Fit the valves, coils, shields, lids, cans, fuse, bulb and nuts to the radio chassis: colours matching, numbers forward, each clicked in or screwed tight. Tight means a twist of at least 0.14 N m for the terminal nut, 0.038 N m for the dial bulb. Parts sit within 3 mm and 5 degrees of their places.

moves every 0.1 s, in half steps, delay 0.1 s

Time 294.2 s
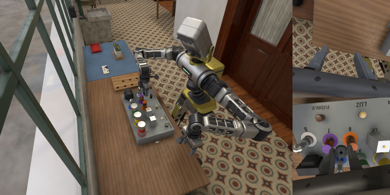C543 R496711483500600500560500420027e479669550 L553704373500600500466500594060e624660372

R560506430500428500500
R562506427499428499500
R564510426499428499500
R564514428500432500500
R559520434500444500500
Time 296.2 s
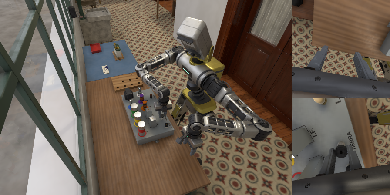C543 R523732452500600500598500521027e487677514 L553704373500600500466500594060e624660372

R500502500
hold
hold
R500506500
R500512500500508500500
R500508500500546500500
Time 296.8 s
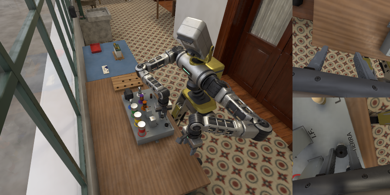C543 R523733452500600500598500521027e487678514 L553704373500600500466500594060e624660372

R500502500500588500500
R500502500500608500500
R500502500500610500500
R500502500500610500500e507528504
R500502500500612500500
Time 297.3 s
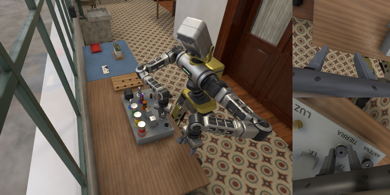C543 R523734452500600500579500439027e488683515 L553704373500600500466500594060e624660372

R500502500500612500500
R500502500500610500500
R500502500500610500500
R500502500500610500500e504510501
R500502500500610500500
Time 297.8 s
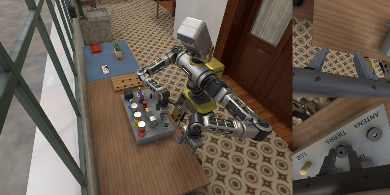C543 R523734452500600500485500401027e490688515 L553704373500600500466500594060e624660372

R500502500500612500500e500500500
R500502500500612500500
R500502500500610500500e501504501
R500502500500610500500e497494500
R500502500500610500500
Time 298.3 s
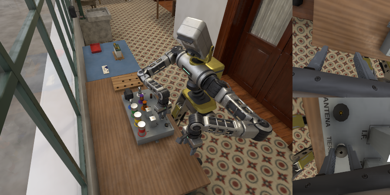C543 R523734452500600500407500464027e490688516 L553704373500600500466500594060e624660372

R500502500500612500500e500500500
R499502499500612500500
R499502499500610500500e500502500
R499502499500610500500e497496500
R499502499500612500500
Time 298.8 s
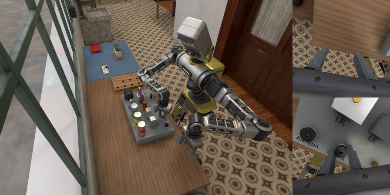C543 R523734452500600500423500564027e490688515 L553704373500600500466500594060e624660372

R499502499500612500500e499496501
R499502499500610500500
R499502499500610500500e500500500
R499502499500612500500e499500501
R499504499500604500500
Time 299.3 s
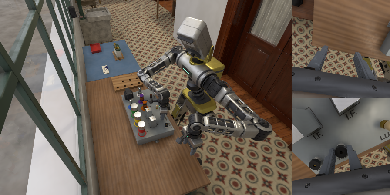C543 R524734452500600500518500598027e490688515 L553704373500600500466500594060e624660372

R499502501500564500500
R499502501500522500500
hold
hold
R499502501500500500510
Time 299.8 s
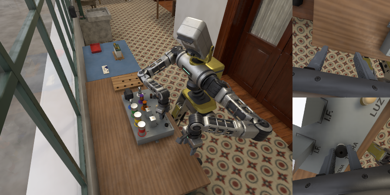C543 R524734452500600500554500584027e491690516 L553704373500600500466500594060e624660372

hold
hold
hold
R501500499500474500500
R501500499500430500500
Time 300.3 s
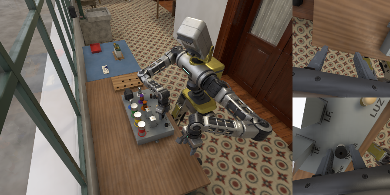C543 R523734452500600500552500585037e491690516 L553704373500600500466500594060e624660372

R499500499500400500500
R500500500500390500500
R500500500500390500500
R500500500500390500500
R500498500499390499500
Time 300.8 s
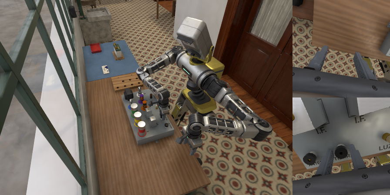C543 R523734452500600500451500587037e488683515 L553704373500600500466500594060e624660372

R500498500499388499500
R500500500500388500500
R500500500500390500500
R500500500500390500500
R500500500500390500500
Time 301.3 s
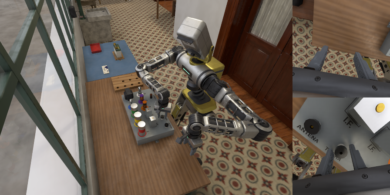C543 R523734452500600500400500499037e487677514 L553704373500600500466500594060e624660372

R500498500500390500500
R500500500500390500500
R500500500499390499500
R500500500499390499500
R500500500500388500500
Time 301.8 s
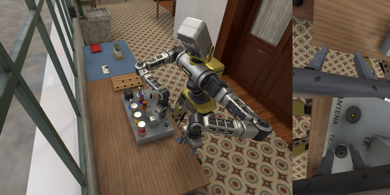C543 R523734452500600500451500413037e486672514 L553704373500600500466500594060e624660372

R500500500500388500500
R500500500500390500500
R500500500500390500500
R500500500500390500500
R500500500500390500500
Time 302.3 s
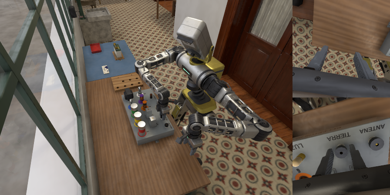C543 R523734452500600500543500410037e486669513 L553704373500600500466500594060e624660372

R500498500500390500500
R500498500500390500500
R500500500500388500500
R500500500500388500500
R500500500500416500494
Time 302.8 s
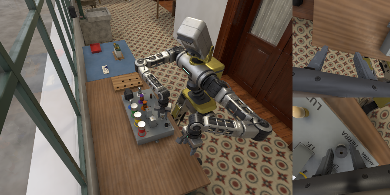C543 R523734452500600500600500493037e486666512 L553704373500600500466500594060e624660372

R500500500500460500500
R500500500500490500494
hold
R500500500500500500494
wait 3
R500500500500548500500
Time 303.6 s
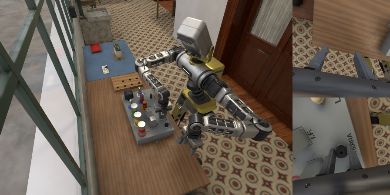C543 R523734452500600500598500522027e486665512 L553704373500600500466500594060e624660372

R500500500500594500500
R500500500500610500500
R500500500500610500500
R499500499500610500500
R499500499500610500500
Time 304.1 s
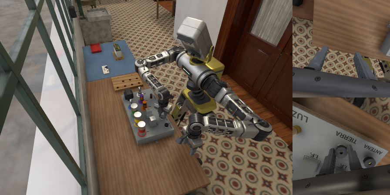C543 R523734452500600500572500431027e486668513 L553704373500600500466500594060e624660372

R499500499500612500500
R500500500500612500500
R500500500500610500500
R500500500500610500500
R500500500500612500500
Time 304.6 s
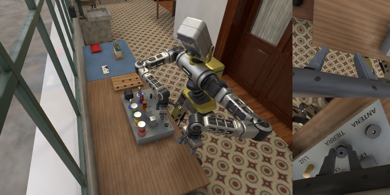C543 R523734452500600500475500403027e486671513 L553704373500600500466500594060e624660372

R500502500500612500500
R500502500500610500500
R500502500501610499500
R500502500501610499500
R500502500500610500500e504526504
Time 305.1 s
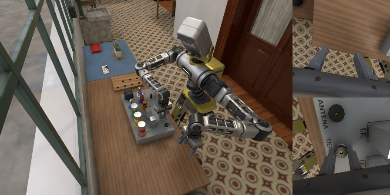C543 R523734452500600500403500474027e486675514 L553704373500600500466500594060e624660372

R500502500500612500500
R500502500500612500500
R500502500500610500500
R500502500500610500500
R500502500500610500500
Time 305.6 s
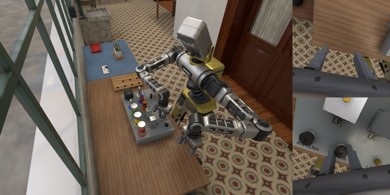C543 R523734452500600500430500572027e488681515 L553704373500600500466500594060e624660372

R500502500500610500500
R500502500500610500500
R500502500500612500500
R500502500500612500500
R500502500500602500500
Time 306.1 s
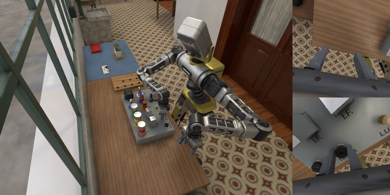C543 R523734452500600500529500596027e490687515 L553704373500600500466500594060e624660372

R500502500500564500500
hold
hold
hold
R500502500500500500510
hold
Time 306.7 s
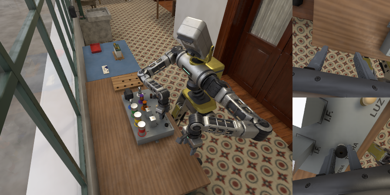C543 R523734452500600500554500584027e491689516 L553704373500600500466500594060e624660372

hold
hold
R500498500500474500500
R500498500500428500500
R500500500500398500500
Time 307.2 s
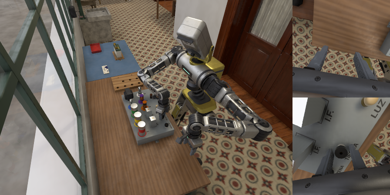C543 R523734452500600500548500588037e490689516 L553704373500600500466500594060e624660372

R500500500500390500500
R500500500500390500500
R500500500500390500500
R500500500500390500500
R501500499499390499500
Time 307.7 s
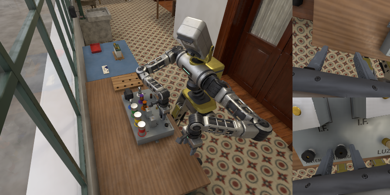C543 R523734452500600500450500587037e488682515 L553704373500600500466500594060e624660372

R500500500500390500500
R500500500500390500500
R501500499500388500500
R500500500500388500500
R500500500500390500500
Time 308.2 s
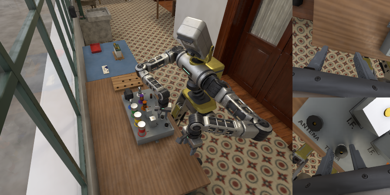C543 R523734452500600500400500499037e487676514 L553704373500600500466500594060e624660372

R500500500500390500500
R500500500500390500500
R500500500500390500500
R500498500500390500500
R500500500500390500500
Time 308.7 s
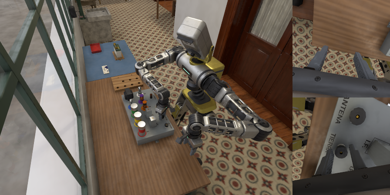C543 R523734452500600500451500413037e486672513 L553704373500600500466500594060e624660372

R500500500500390500500
R500500500500390500500
R500500500500388500500
R500500500500388500500
R500500500500390500500
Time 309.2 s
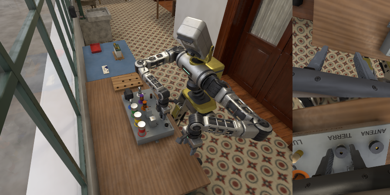C543 R523734452500600500552500415037e486668513 L553704373500600500466500594060e624660372

R500500500500390500500
R500500500500390500500
R500500500500390500500
R500500500500414500494
R500500500500460500500
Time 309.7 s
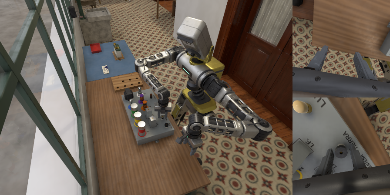C543 R523734452500600500600500503037e486665512 L553704373500600500466500594060e624660372

R500500500500490500500
R500500500500500500494
hold
R500500500500500500494
hold
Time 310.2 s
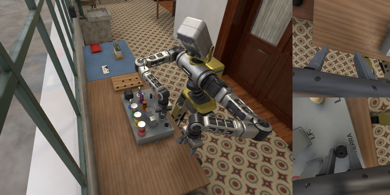C543 R523734452500600500598500521027e486665512 L553704373500600500466500594060e624660372

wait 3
R500500500500548500500
R500500500500594500500
R500500500500608500500
R500500500500610500500
R500500500500612500500
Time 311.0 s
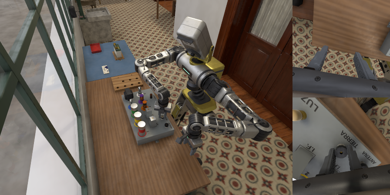C543 R523734452500600499590500457027e486667513 L553704373500600500466500594060e624660372

R500500500501612499500
R500500500501610499500
R500500500500610500500
R500500500501610501500
R500500500500610500500
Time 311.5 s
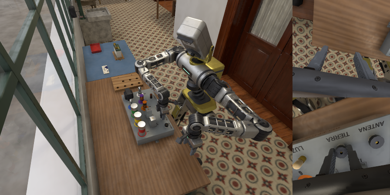C543 R523734452500600499517499401027e486669513 L553704373500600500466500594060e624660372

R500500500500612500500
R500500500501612499500e503522503
R500500500500610500500
R500500500500610500500
R500500500500610500500
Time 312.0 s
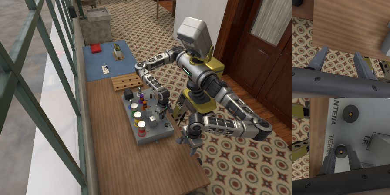C543 R523734452500600500416500445027e486675514 L553704373500600500466500594060e624660372

R500500500500612500500
R500500500500612500500
R500500500500610500500
R500500500500610500500
R500500500500610500500
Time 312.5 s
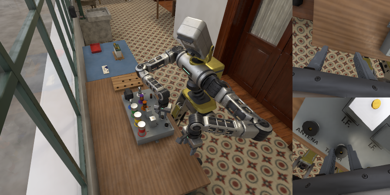C543 R523734452500600500411500546027e487680515 L553704373500600500466500594060e624660372

R500500500500610500500
R500500500500612500500
R500500500500612500500
R500500500500610500500
R500500500500610500500
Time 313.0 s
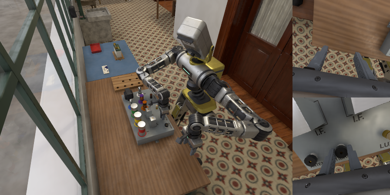C543 R523734452500600500497500600027e489686515 L553704373500600500466500594060e624660372

R500500500500602500500
R500500500500564500500
hold
R500500500500504500500
hold
